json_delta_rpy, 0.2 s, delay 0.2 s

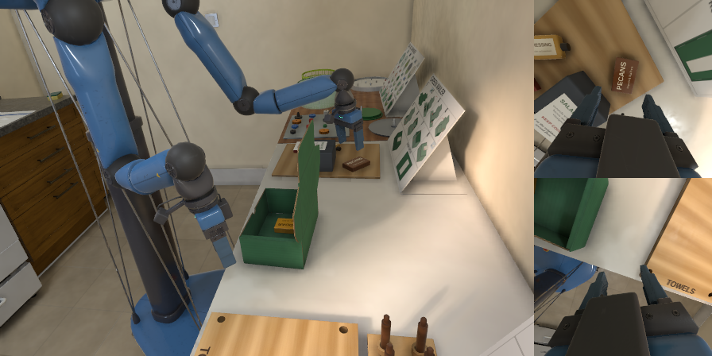R 400 -333 922, 18 2 -98, 66 -74 10, 60. L 578 311 910, 10 12 -99, 77 -63 0, 75. Base. Camera 753 -875 1426, -35 81 -47, 94 33 -11

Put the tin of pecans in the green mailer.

{"left": {"position": {"x": 5.8, "y": 6.9, "z": -30.0}, "rotation": {"roll": 0.0, "pitch": 0.0, "yaw": -1.3}}}
